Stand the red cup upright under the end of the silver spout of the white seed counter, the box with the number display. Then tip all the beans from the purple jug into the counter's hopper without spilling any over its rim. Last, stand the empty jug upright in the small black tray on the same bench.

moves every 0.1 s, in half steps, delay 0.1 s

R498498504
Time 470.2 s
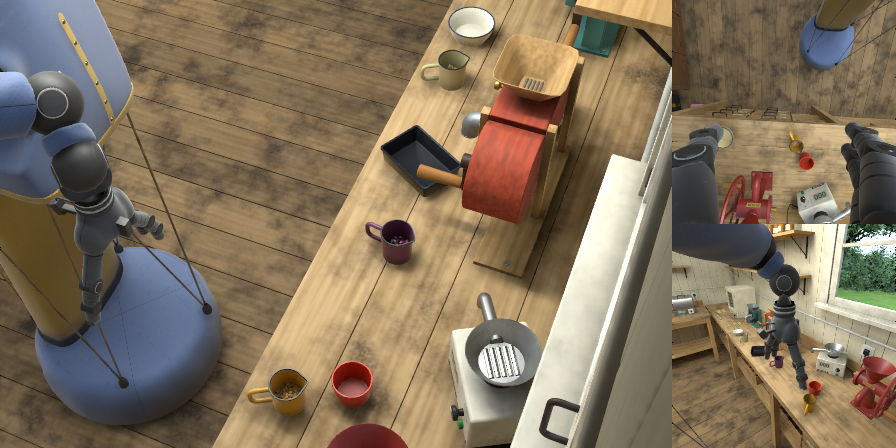C553 R399817468501600499540500591152t500408677i515590678m485590678e289716460

R498494504
R498486504e499494496
R500474503e500482494
R500464503e500470494
R498456504e499464496
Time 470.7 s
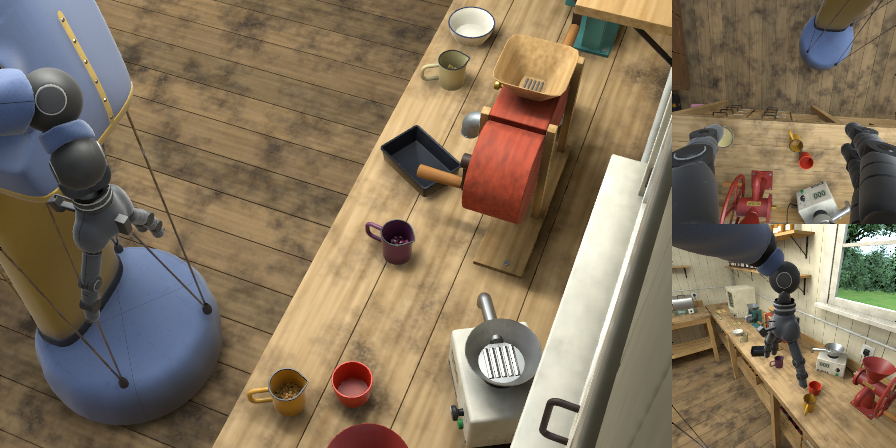C553 R400813468501600500540500591152t500408677i515590678m485590678e289711460

R498446504e499458499
R498442504e497456500
R498448504e499460499
R498454504e499462496
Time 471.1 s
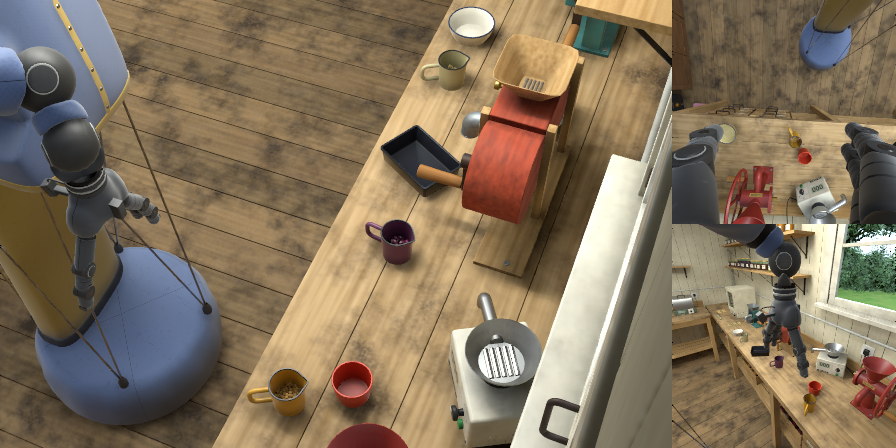C553 R399803468501600500540500591152t500408677i515590678m485590678e288702461

R498456504e500462494
R500454503e500460494
R498454504e499460496
R498456504e499462496
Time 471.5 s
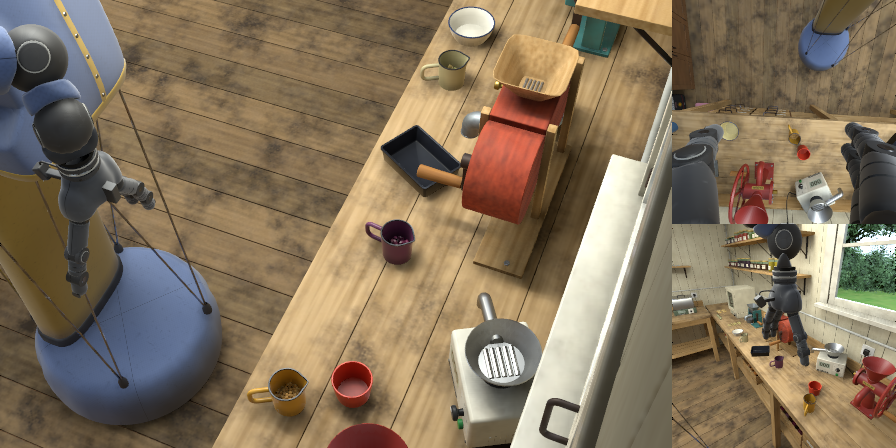C553 R400795468501600500540500591152t500408677i515590678m485590678e289695461

R498456504e499464496
R498458504e500466494
R498456504e499464496
R498458504e500464494
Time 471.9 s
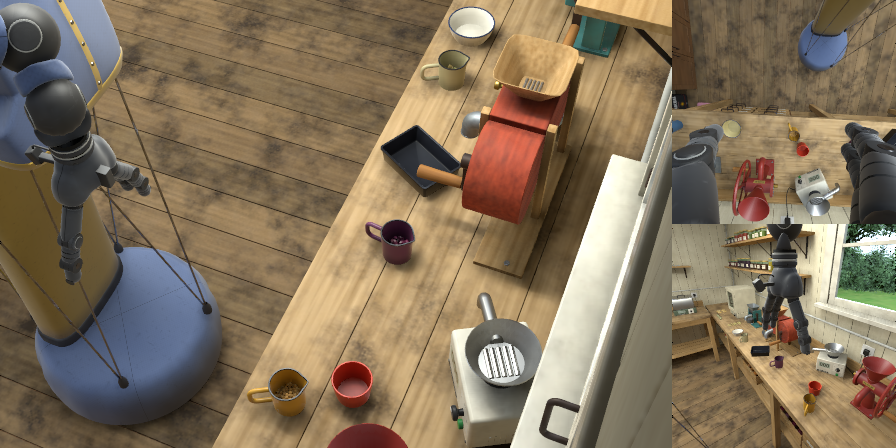C553 R399785468500600500540500591152t500408677i515590678m485590678e288684461

R498456504e500464494
R498456504e500464494
R498456504e499462496
R498454504e499460496
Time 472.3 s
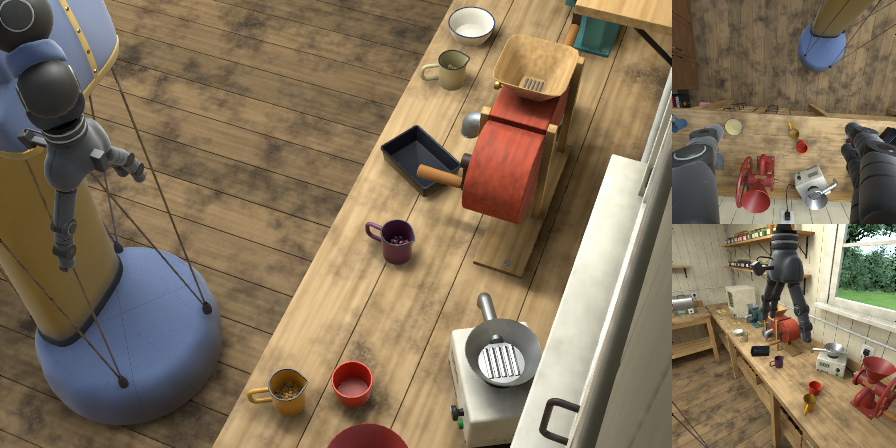C553 R399776468500600500540500591152t500408677i515590678m485590678e288675461

R498454504e499462496
R498456504e500464494
R498460504e499466493
R498466504e502468490
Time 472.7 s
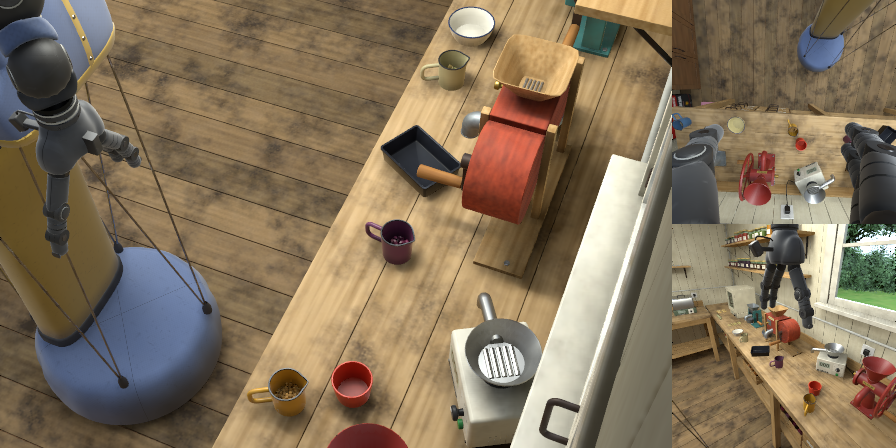C553 R399767468500600500540500591152t500408677i515590678m485590678e288666461

R498476504e502478490
hold
hold
hold
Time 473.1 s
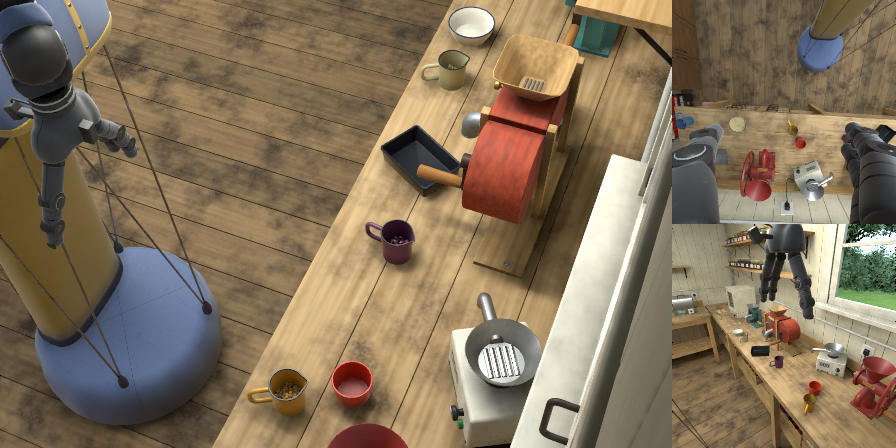C553 R399764468500600500540500591152t500408677i515590678m485590678e289663460

hold
hold
R497510497497496494500t500503500i500497500m500497500
R493530487498492489500t500512500i500489500m500489500
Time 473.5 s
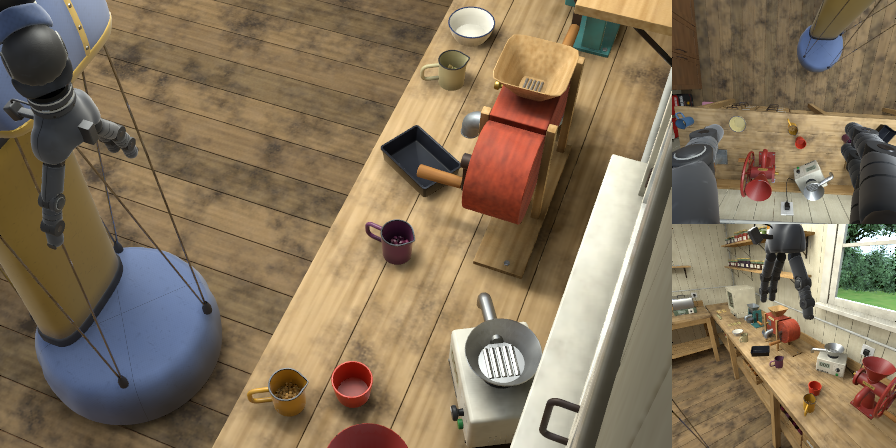C553 R400764467502600499540500592152t500409677i515589678m485589678e288663459

R485556473496486481500i500488500m500488500
R482576460495482474500t500510499i500489499m500489499
R483590456495478469500t500508499i500490499m500490499e404598447
R485596457494478467500t500507500i500489500m500489500e400574475
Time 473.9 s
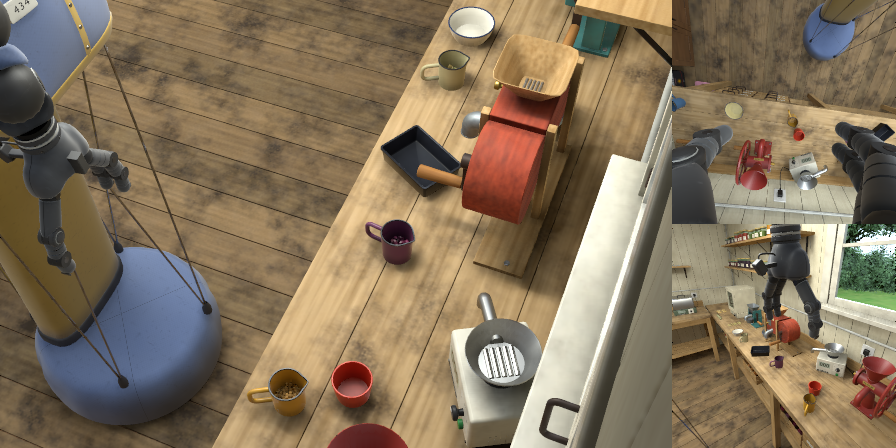C553 R397780459518598498528497596128t500423677i515574678m485574678e273680449

R490590466493478469500t500506500i500495500m500495500e411554493
R494582473493480469500t500506500i500496500m500496500e418572486
R497578473494482470500t500501501i500495500m500495500e416608469
R498576472494484473500t500497500i500498500m500498500e424634459
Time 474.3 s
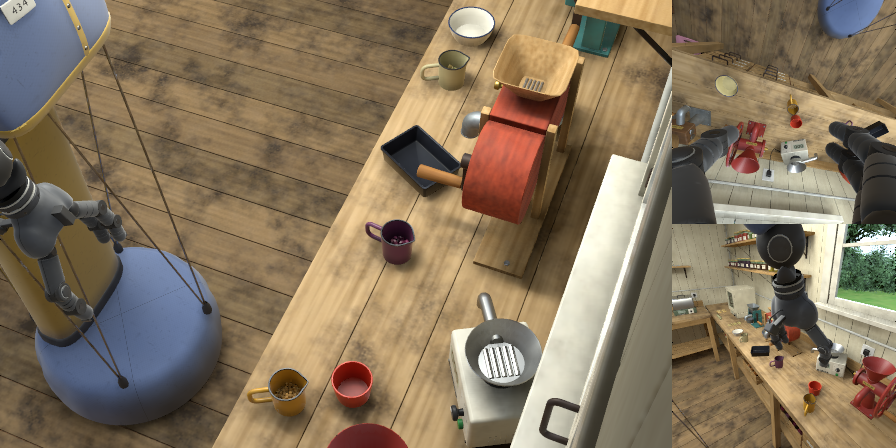C553 R396798451539592498512497599114t500430677i515567678m485567678e256695445

R501574472494484476500t500501500i500499500m500499500e435624468
R502570476495484477500t500514501i500491501m500491501e445596483
R506576478495486480500t500503500i500501500m500501500
R514594476496490484500t500500499
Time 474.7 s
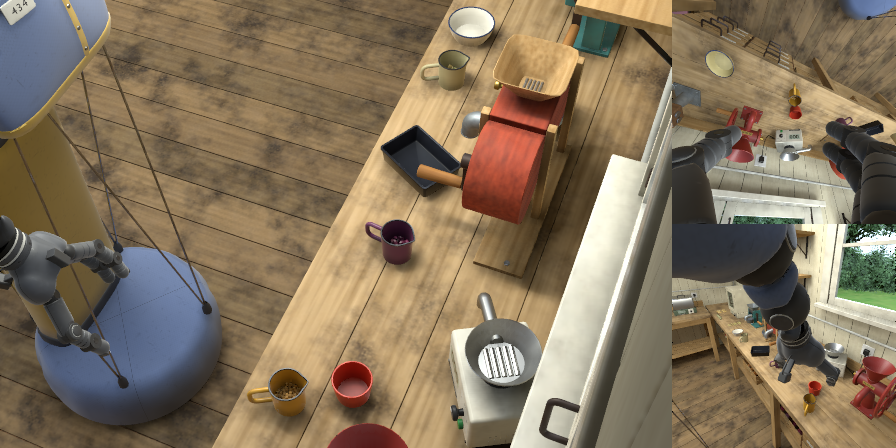C553 R397815444554584501500499600103t500436678i515561679m485561679e245716440

R522612474497494491500
R531618474
R539614480
R546604490499500501500
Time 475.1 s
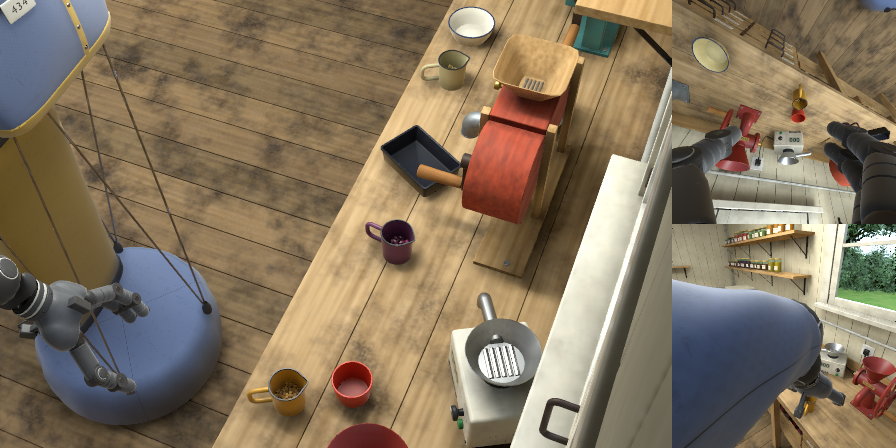C553 R404839439557582502497499600112t500432676i515566678m485566678e251737432

R548592499
R551576507
R552564515499500501500
R555560517
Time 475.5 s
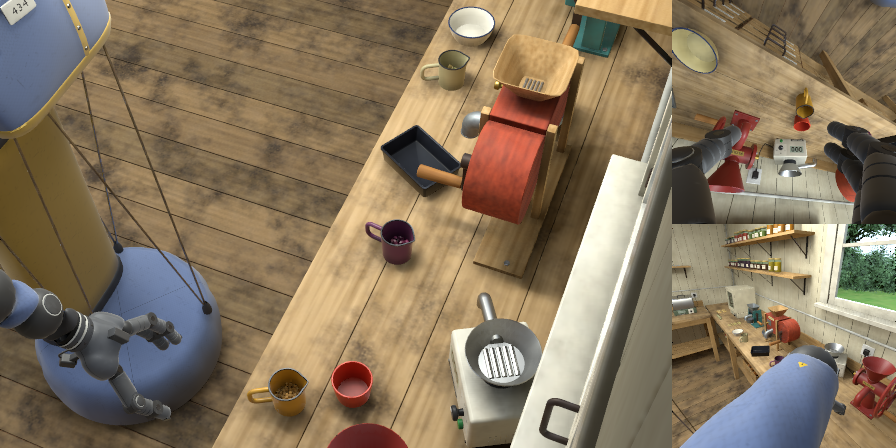C553 R414857439556583503496499600112t500432676i515566678m485566678e260769426

R560556520
R564554525497500500500
R570552531
R579550538499500501500
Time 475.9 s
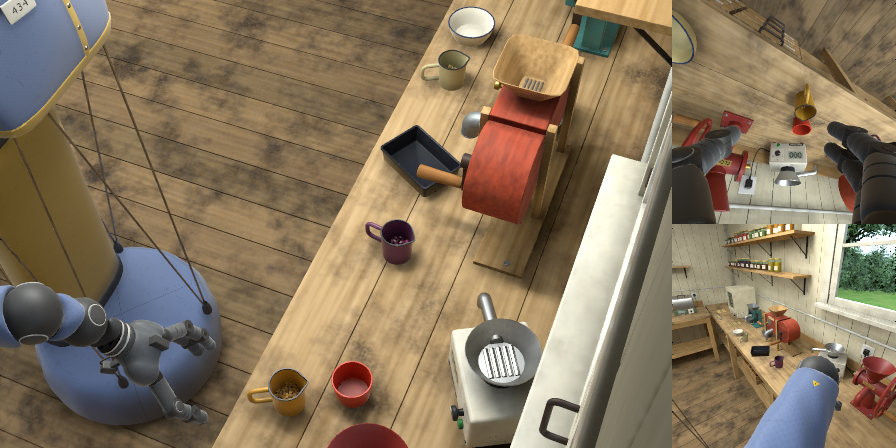C553 R428870443556583502496500600112t500432676i515566678m485566678e273797427

R589552546
R597550551499498501500
R601548556
R603544557499500501500
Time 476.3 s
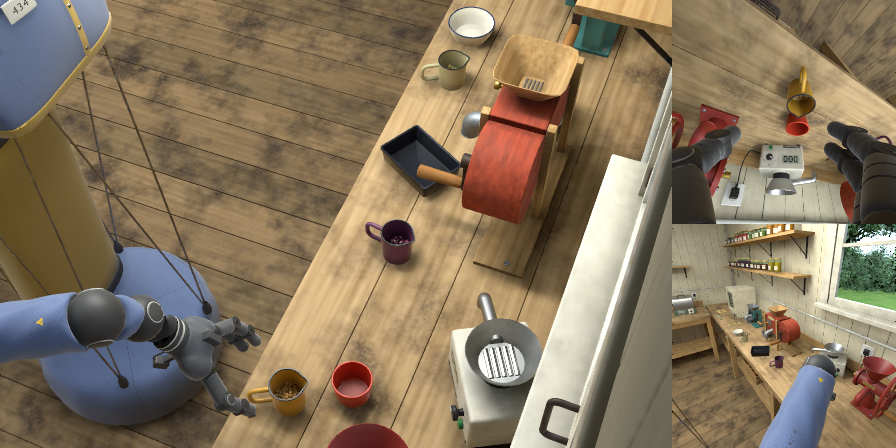C553 R448881452555583503495500600112t500432676i515566678m485566678e295820431

R601544559
R592538554
R578534545
R555526533
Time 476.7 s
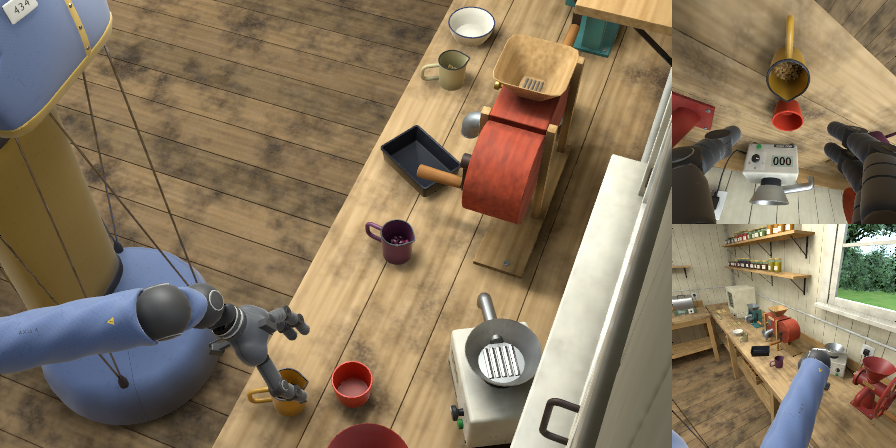C553 R467890462554584503495500600112t500432676i515566678m485566678e312831437

R536518521
R515508510
hold
hold
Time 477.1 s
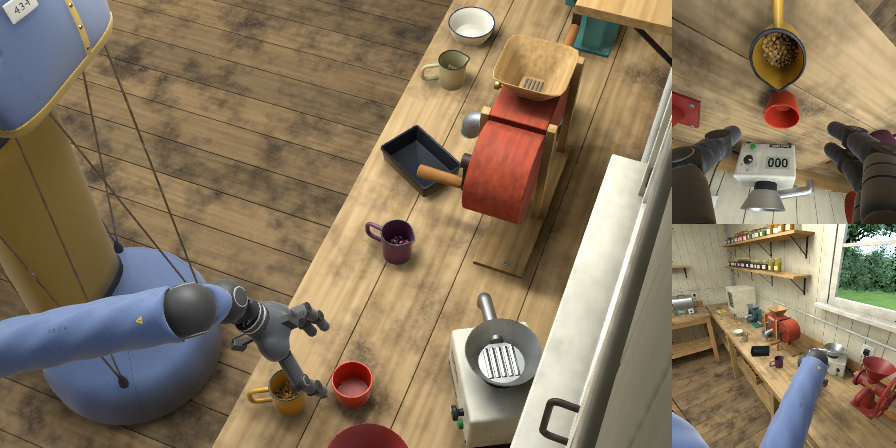C553 R474894465554584503495500600112t500432676i515566678m485566678e321836441

hold
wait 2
R498494504
R497494506
hold
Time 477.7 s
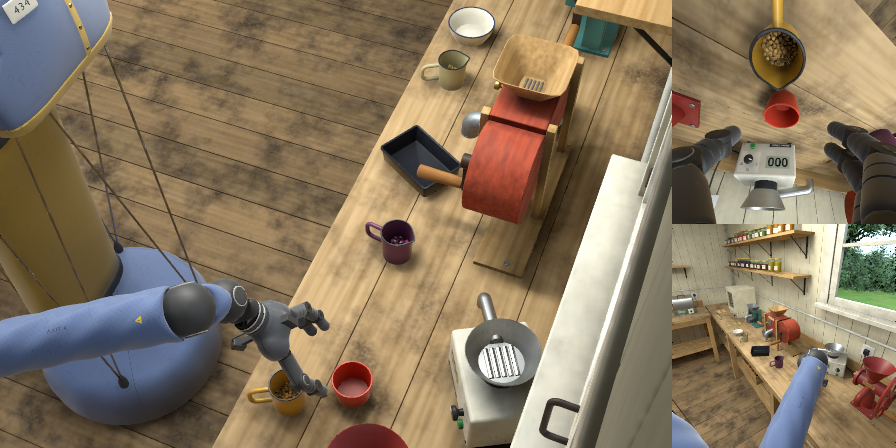C553 R473893465555584503495500600112t500432676i515566678m485566678e321836441

hold
hold
R504506502t500506500i500495500m500495500
R510520502
R517540501i500495500m500495500
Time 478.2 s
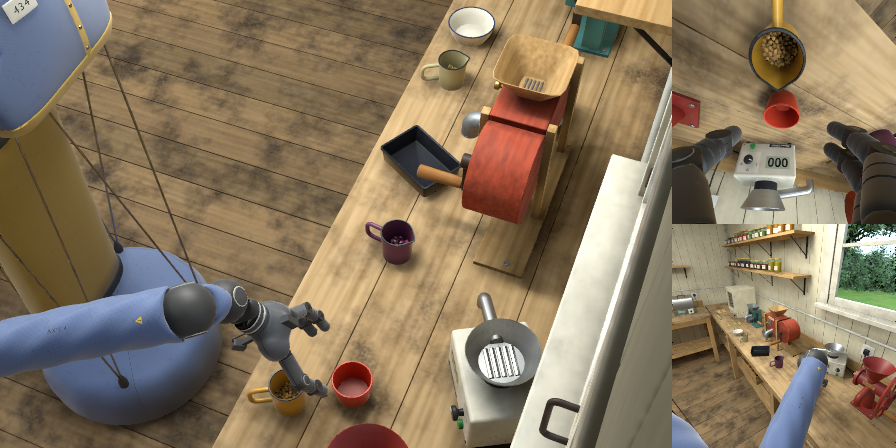C553 R474895465555584503495500600104t500436676i515563678m485563678e322837441

R524554499i500495500m500495500
R530564500i500495500m500495500
R533566500t500502500
R530560502t500503500
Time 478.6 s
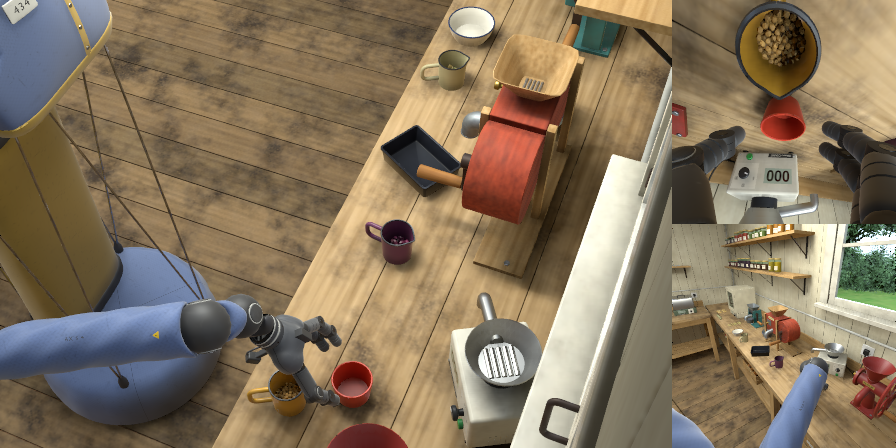C553 R481909464554584503495500600097t500438676i515558678m485558678e326843446

R523546504t500504500
R515532505499500499500t500505500i500495500m500495500
R510520502t500502500i500499500m500499500
R506508503t500505500i500495500m500495500
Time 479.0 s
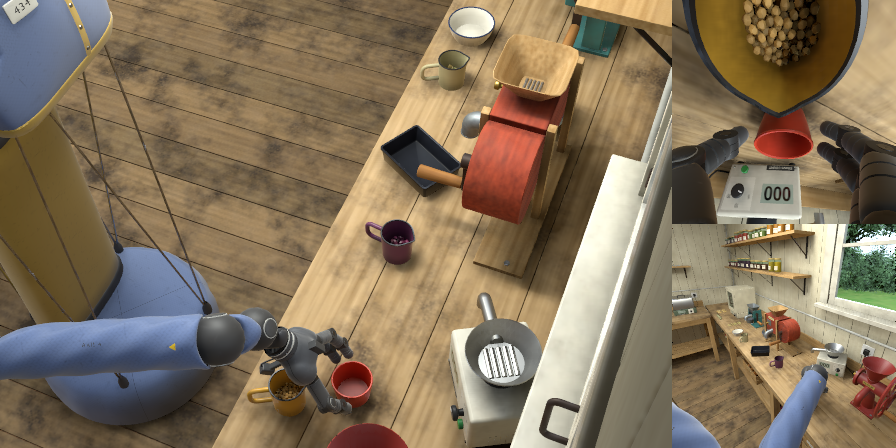C553 R485917464554584503495500600090t500443676i515555678m485555678e329846449

Rt500499500i500502500m500502500
Ri500502500m500502500
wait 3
Rt500505500i500495500m500495500
hold
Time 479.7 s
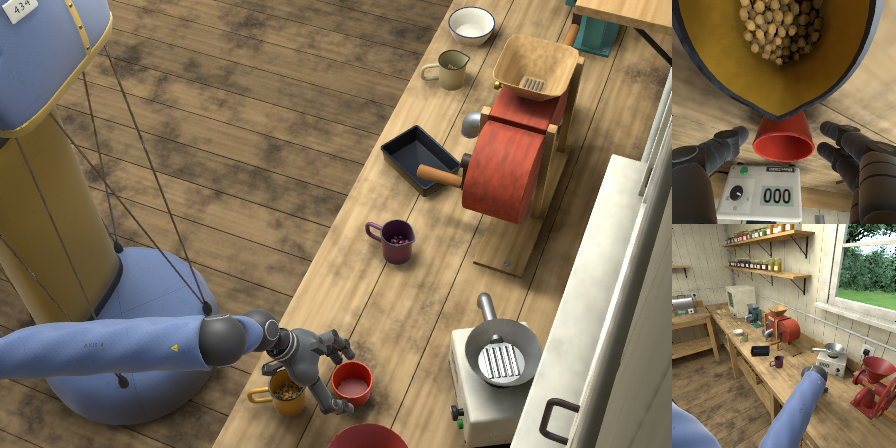C553 R485918464555584503495500600090t500443676i515556678m485556678e329846449

Rt500505500i500495500m500495500
Rt500505500i500495500m500495500
Rt500505500i500495500m500495500
Rt500505500i500495500m500495500
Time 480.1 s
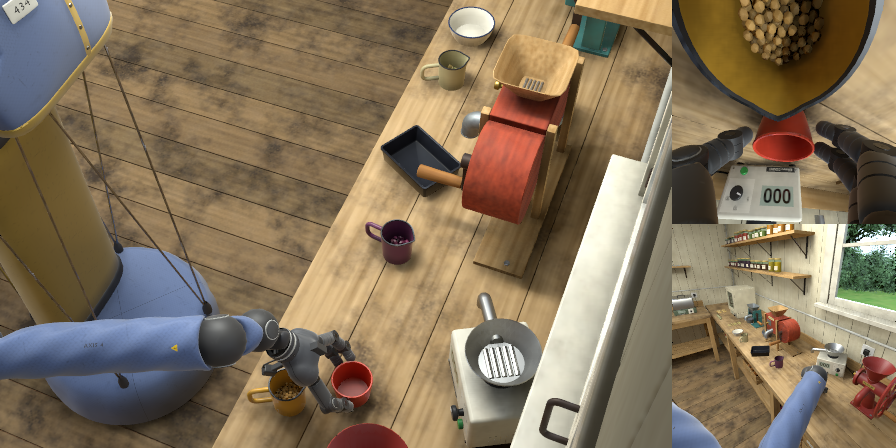C553 R485918464555584503495500600077t500450676i515549678m485549678e329846449

Rt500505500i500495500m500495500
Rt500505500i500495500m500495500
Rt500499500i500495500m500501500
Rt500499500i500495500m500501500
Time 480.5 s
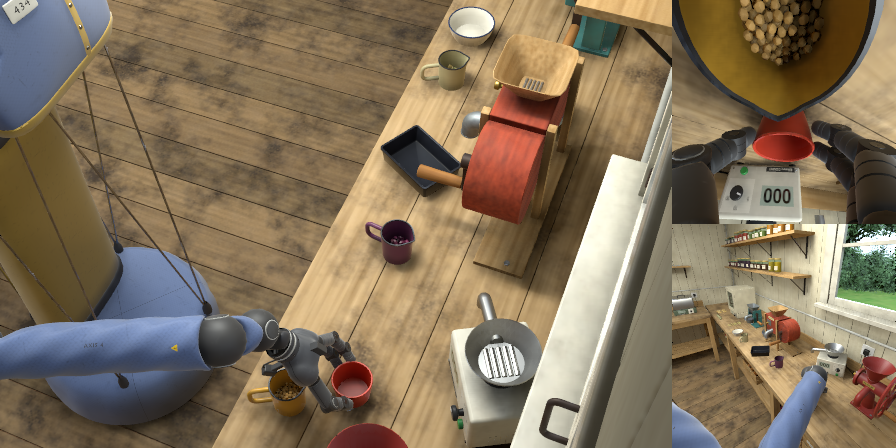C553 R485918464555584503495500600071t500452676i515544678m485547678e329846449

Ri500495500
Ri500495500
Ri500495500
Ri500495500
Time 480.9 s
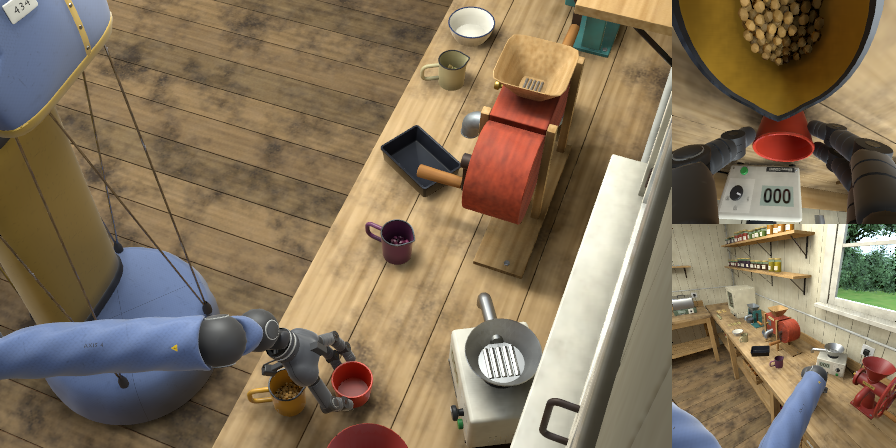C553 R485918464555584503495500600069t500451676i515538678m485548678e329846449

Rt500501500i500499500
Rt500506500i500497500m500496500
Rt500511499i500494499m500492499
Rt500513498i500492498m500490499
R503490506i500493498
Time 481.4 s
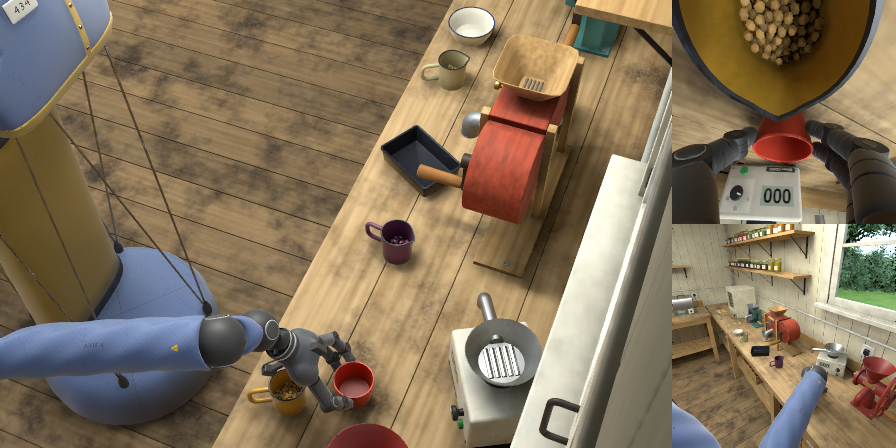C553 R485918464554584503495500600063t500455676i515535678m485546678e329846449

R510478510t500512498i500490498m500488499
R522470521500504500500
R531468531499512501500
R540472540499524501500
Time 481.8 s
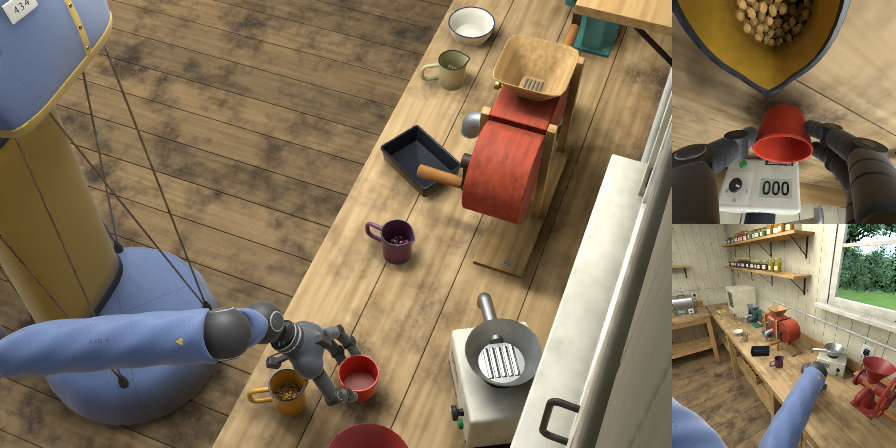C553 R489913468554584501499500600062t500456676i515534678m485545678e334846450

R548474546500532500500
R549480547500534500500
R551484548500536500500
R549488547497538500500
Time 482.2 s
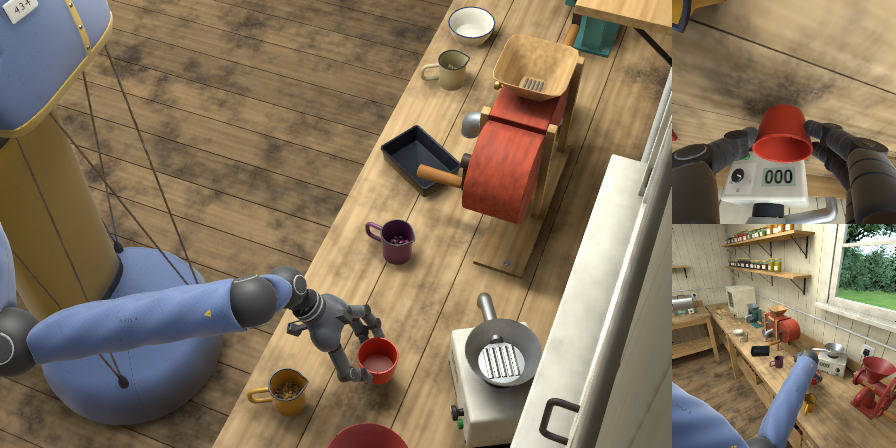C553 R500910476553584488523499597062t500456676i515534678m485545678e347851459

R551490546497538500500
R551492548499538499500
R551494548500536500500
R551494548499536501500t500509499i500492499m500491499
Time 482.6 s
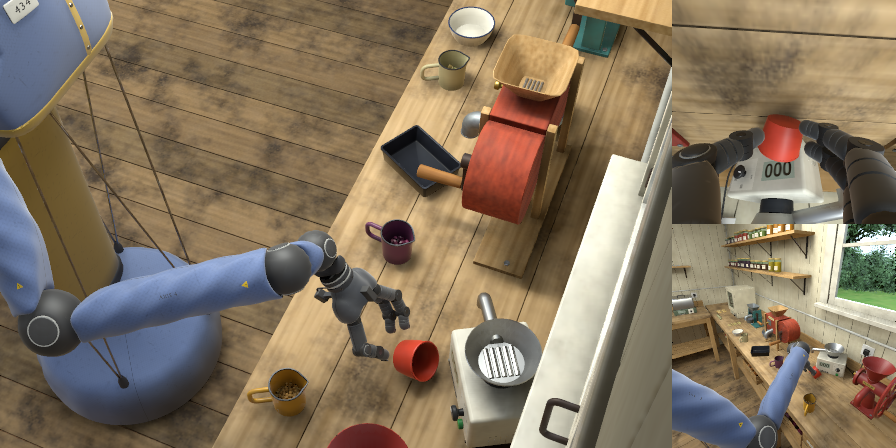C553 R511909485548584474548499588043t500466675i515526676m485536677e362857472

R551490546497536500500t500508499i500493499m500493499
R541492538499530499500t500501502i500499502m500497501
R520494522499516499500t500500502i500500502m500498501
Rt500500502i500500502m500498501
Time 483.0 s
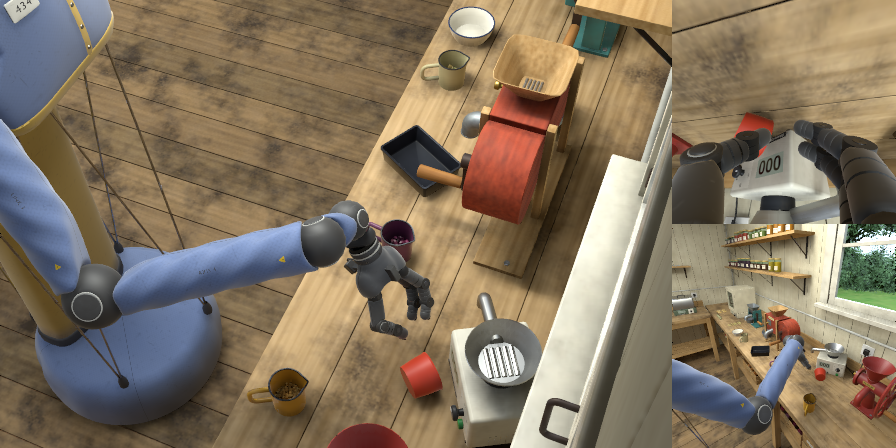C553 R519908492542584465565500576034t500470676i515523677m485531677e374859485

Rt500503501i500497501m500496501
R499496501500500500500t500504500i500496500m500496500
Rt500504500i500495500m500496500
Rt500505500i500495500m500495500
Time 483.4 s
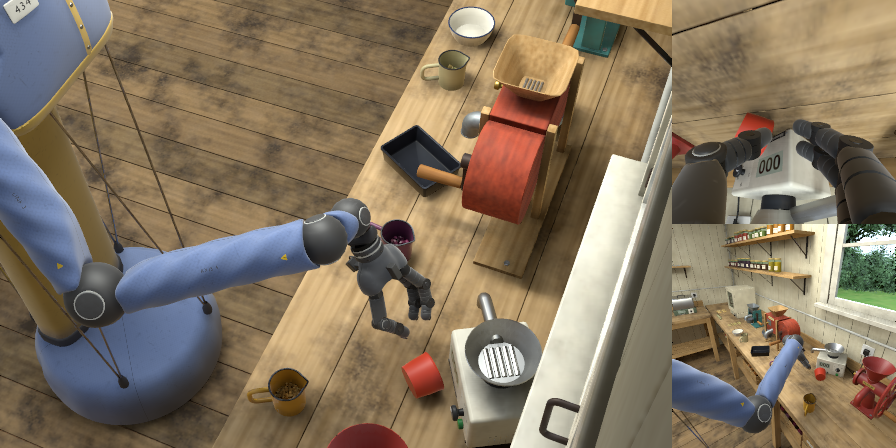C553 R519908492542584465565500576026t500474676i515519678m485526678e375859485

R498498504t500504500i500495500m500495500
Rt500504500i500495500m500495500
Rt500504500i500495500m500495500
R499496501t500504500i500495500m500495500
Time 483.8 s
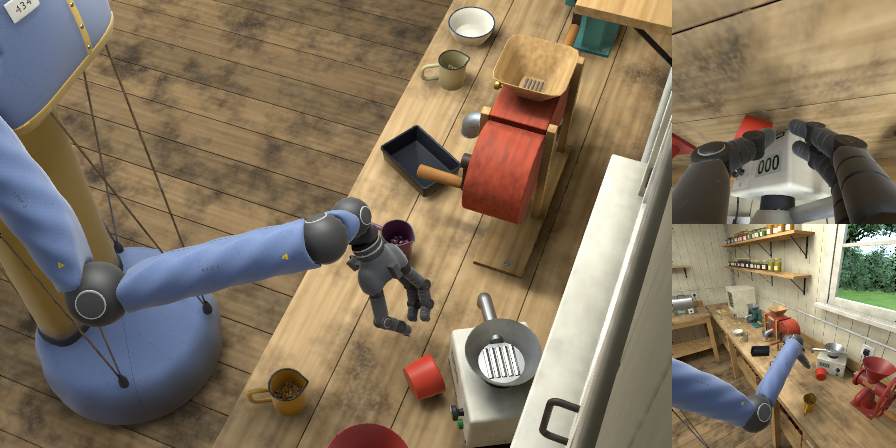C553 R519908492542584465565500576015t500479676i515513678m485521678e375859485

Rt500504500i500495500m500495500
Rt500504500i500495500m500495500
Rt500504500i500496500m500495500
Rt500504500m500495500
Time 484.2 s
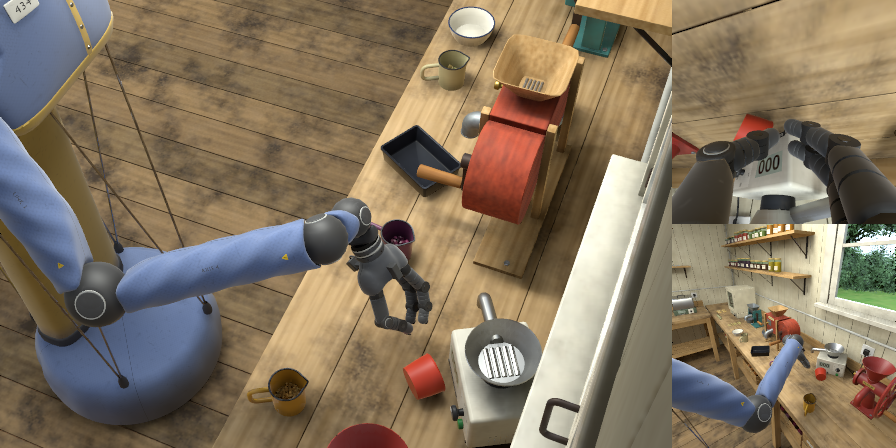C553 R519908492542584465565500576006t500483676i515508678m485516678e375859485

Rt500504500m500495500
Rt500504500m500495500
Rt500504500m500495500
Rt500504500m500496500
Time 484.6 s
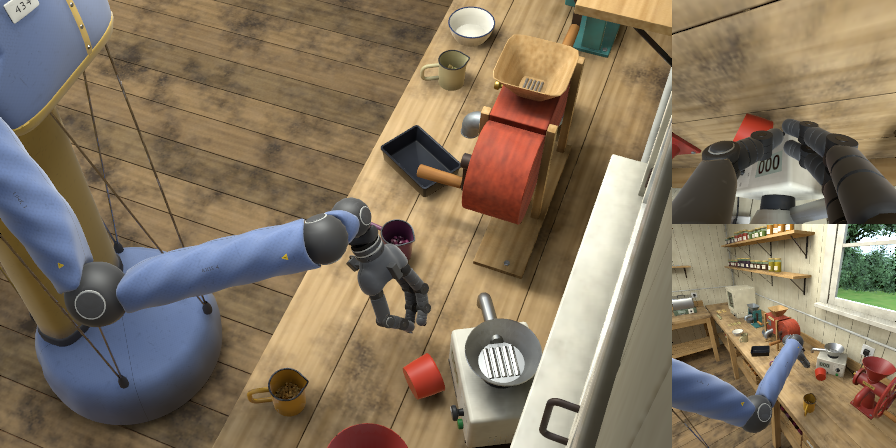C553 R519908492542584465565500576000t500489676i515507678m485509678e375859485

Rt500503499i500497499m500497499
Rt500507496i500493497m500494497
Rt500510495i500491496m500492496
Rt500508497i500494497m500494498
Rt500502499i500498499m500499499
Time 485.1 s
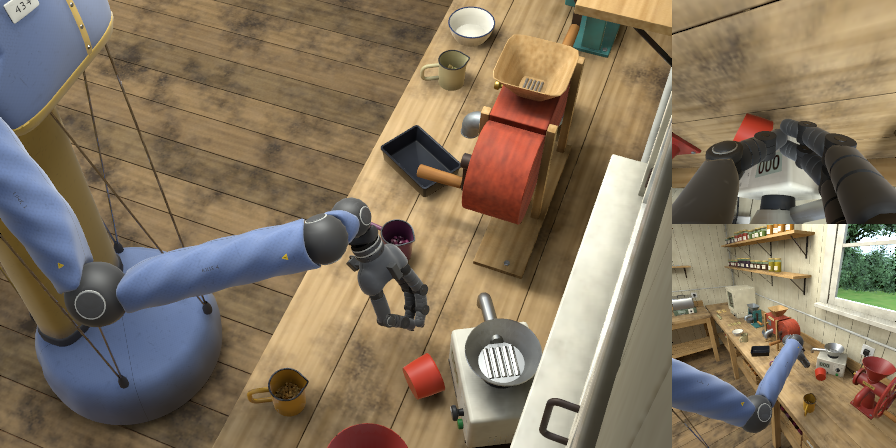C553 R519908492542584465565500576000t500493675i515504677m485505677e375859485

R499492501497502503500t500493502i500508502m500508502
R499486499493506507500t500473504i500531504m500523504
R500482494490504512500t500458503i500548502m500548502
R502482490489500521500t500457500i500540500m500541501
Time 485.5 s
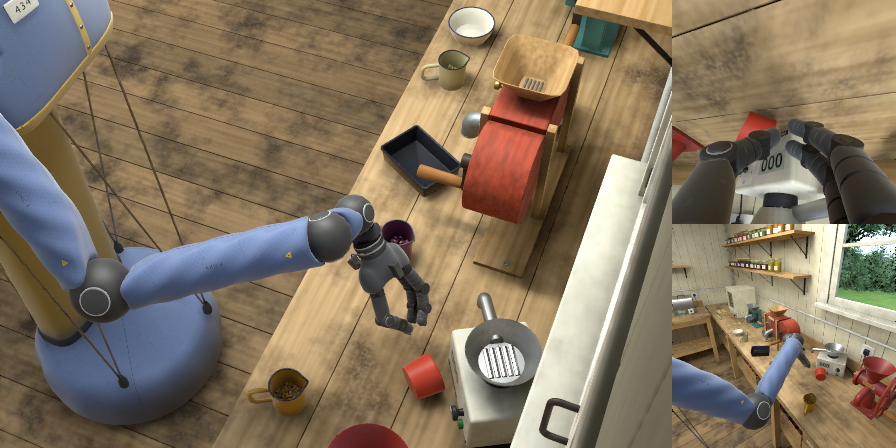C553 R519906491537584461566506575036t500470679i515530681m485527681e378860490

R503482486491494528500t500470498i500528497m500531498e560506576
R503484486493486531500t500485498m500515498e557506584
R500488486493482531500e550500574
R500490486493480531500m500503499e549490558
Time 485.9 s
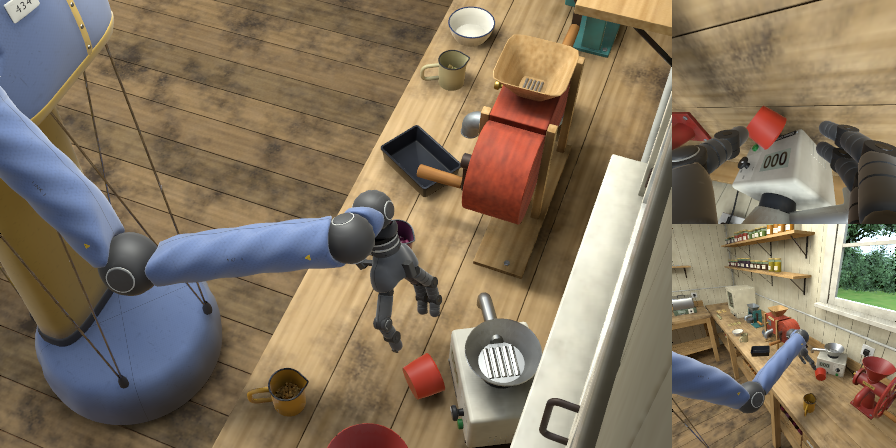C553 R519904487524588460558520579093t500441677i515557678m485557679e387862503

R500490486495478530500e545482543
R502490485495478530500i500501500e542476527
R502490485495476527500e538472514
R502490485495474527500e535470505
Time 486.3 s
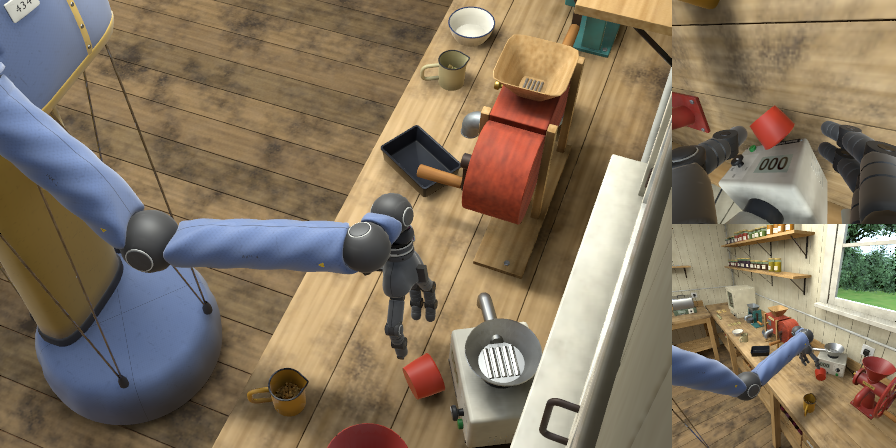C553 R519903483510591461536533587096t500440677i515558678m485558678e397859516

R502492485498474527500e530470500
R502492485499474525500e530468497
R502492482501474524500e529466492
R501492483503474524500e530466491
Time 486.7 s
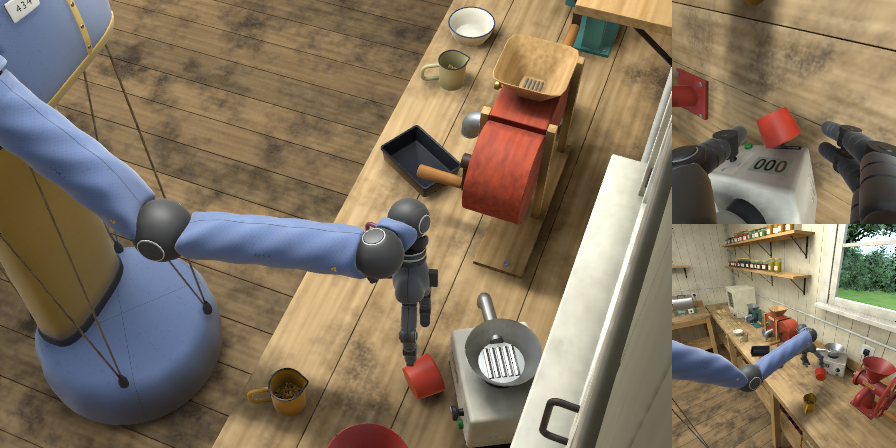C553 R519903479500593462512538592096t500440677i515558678m485558678e403855517

R501490483503474524500e536458491
R502492485506474524500e536454489
R502492485506474524500
R502492482508476526500
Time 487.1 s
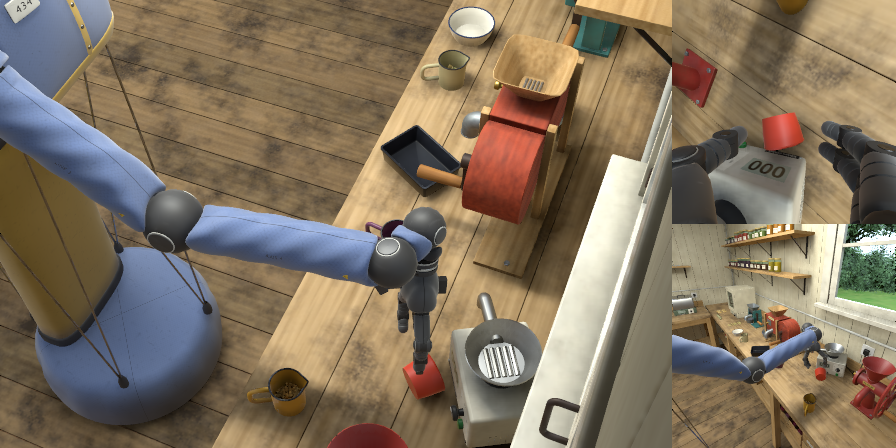C553 R520902475490594466487533594096t500440677i515558678m485558678e409847517

R502494482506478527500
R502496485505480526500
R500498489505484520500
R499496493502488514500
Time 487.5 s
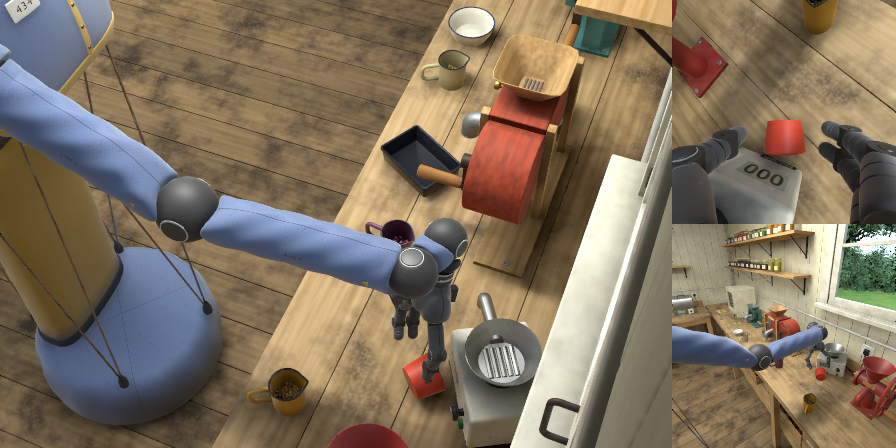C553 R521903471478592468468524592096t500440677i515558678m485558678e418833513

R496496498501494507500
hold
hold
hold
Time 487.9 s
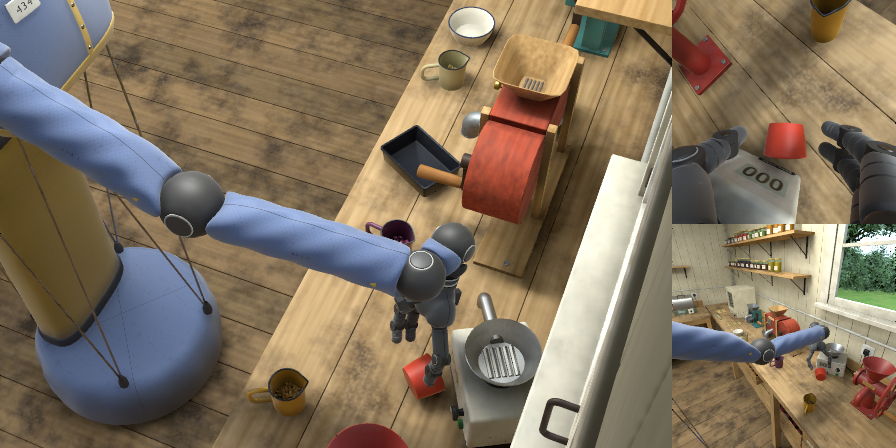C553 R520903470476592468465522591096t500440677i515558678m485558678e420830512

hold
hold
R497494506
R496492507
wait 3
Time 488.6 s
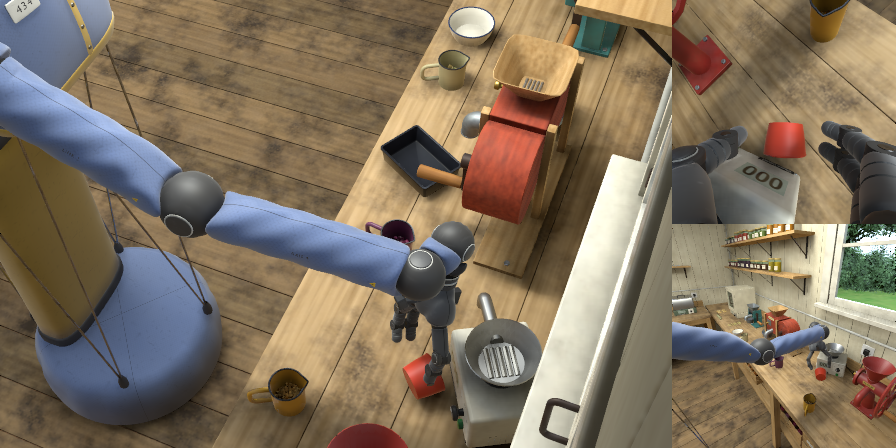C553 R520902471476592468465522591096t500440677i515558678m485558678e420830512

R500508506t500501500i500499500m500499500
R503526506t500505500i500496500m500496500
R507544502t500502500i500498500m500498500
R511556500t500506500i500495500m500495500
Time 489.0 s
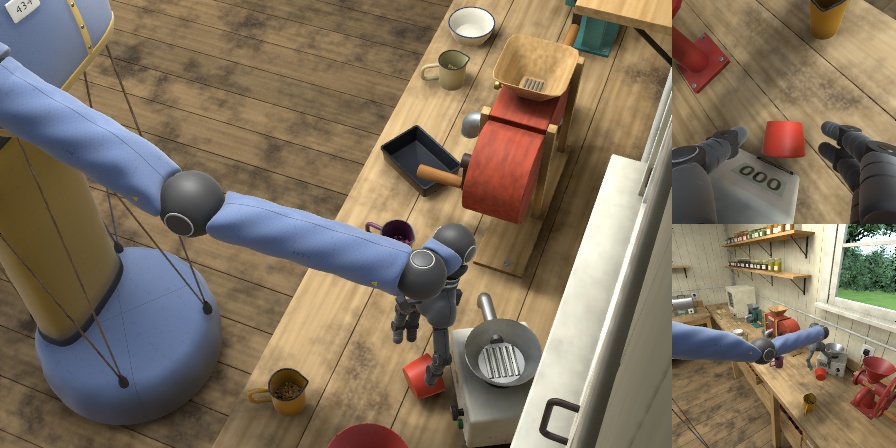C553 R521907471476592468465522591092t500443677i515556678m485557678e421827510

R511552500t500499500i500501500m500501500
R508540500i500501500m500501500
R507528502
R504516502
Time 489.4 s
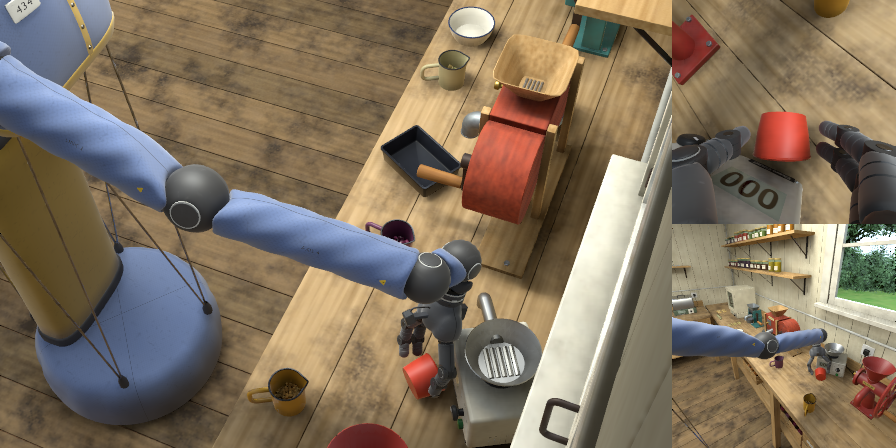C553 R524918470475591468465522591091t500443677i515556678m485556678e424822511

R500504503
R496500504
hold
hold
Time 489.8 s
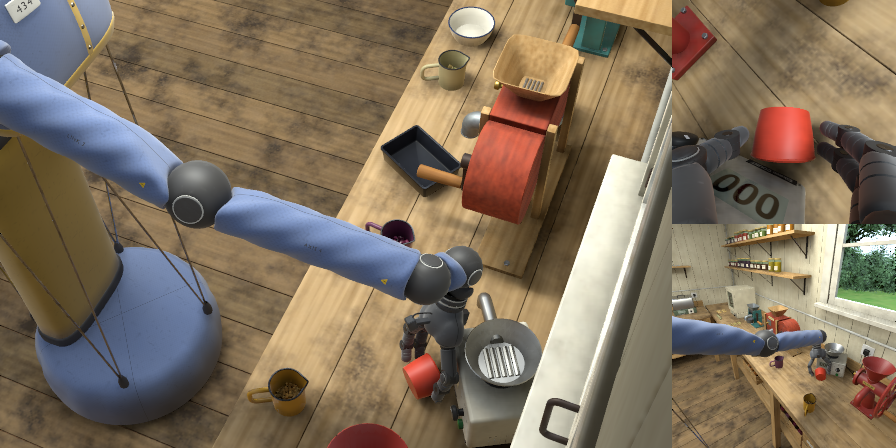C553 R525920469476592468465522591091t500442677i515556678m485556678e424821511

hold
hold
hold
R494496505
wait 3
Rt500504500i500495500m500495500
hold
Rt500505500i500495500m500495500
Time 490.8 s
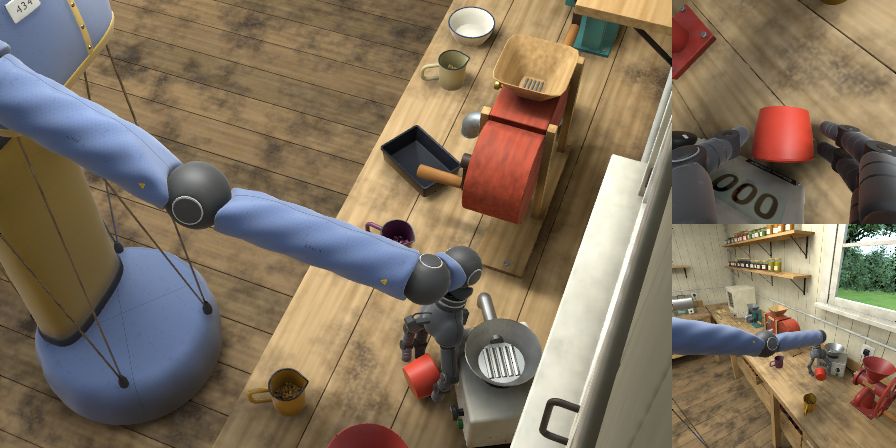C553 R525920470476592468465522591088t500444677i515554678m485554678e424821511

Rt500505500i500495500m500495500
Ri500495500m500495500
Rt500505500i500495500m500495500
Rt500505500i500495500m500495500
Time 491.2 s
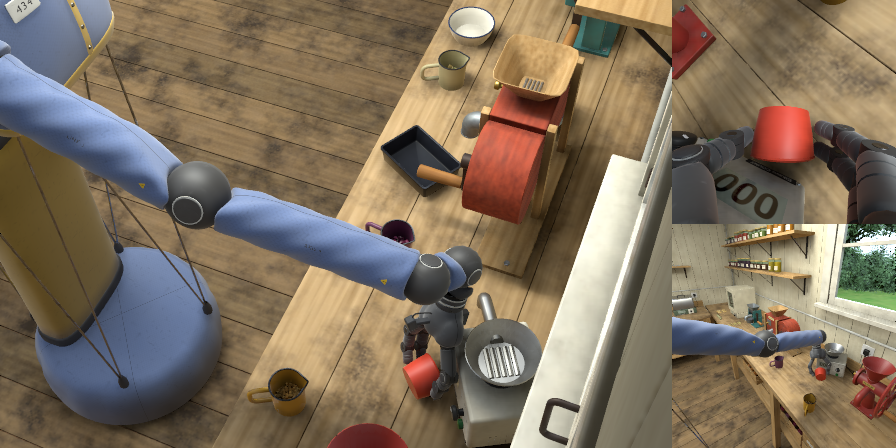C553 R525920470476592468465522591077t500449677i515548678m485549678e424821511

Rt500505500i500495500m500495500
Rt500505500i500495500m500495500
Rt500499500i500495500m500500499
Rt500503500i500498500m500498500
Rt500508499i500496499m500495499
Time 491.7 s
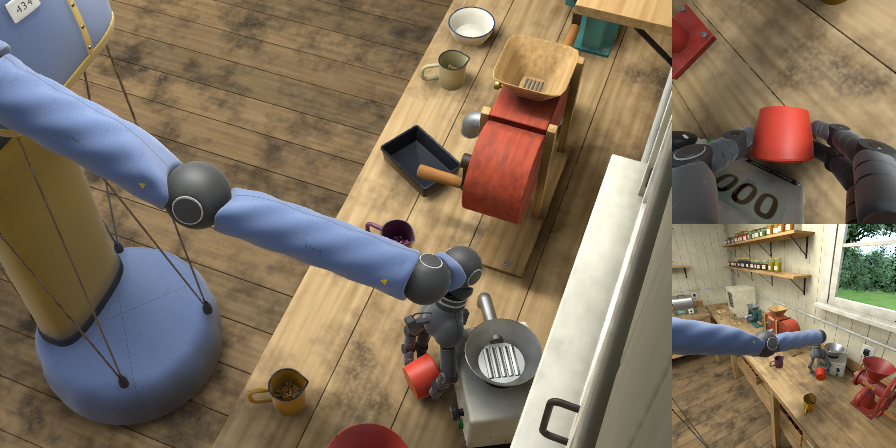C553 R525920470476592468465522591069t500453677i515543678m485545678e424821511

Rt500513498i500493499m500491499
Rt500513498i500491499m500490499
R490488510497498500500t500513498i500490499m500489499
R482474516494498500500
R479466525495502491500t500513498
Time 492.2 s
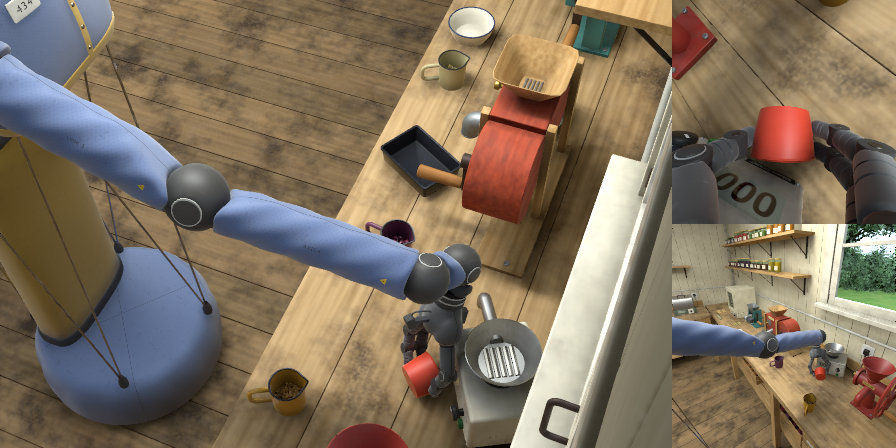C553 R524919470476591467464524590067t500454677i515543678m485545678e423823510

R479468533501514480500
R479476539505524470500
R483480543507528466500
R486484546504530463500
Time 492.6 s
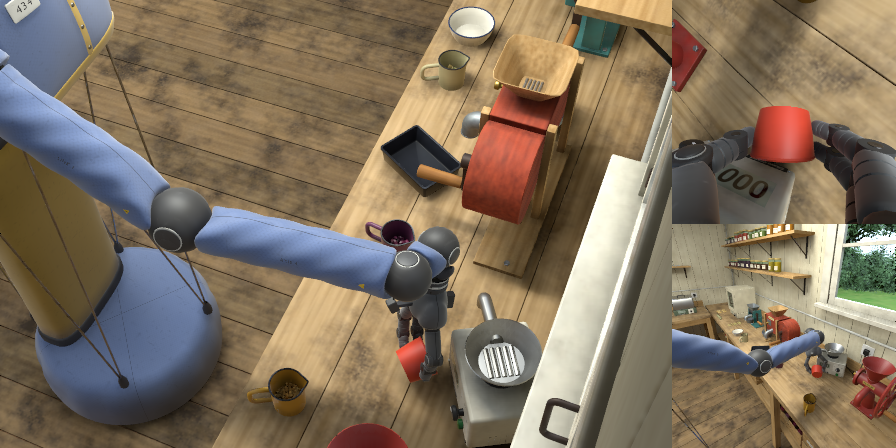C553 R521913477491595470482528594067t500454677i515543678m485545678e409846513

R490486548503532465500
R493490548501534463500
R497492547500532462500
R498496545500532462500
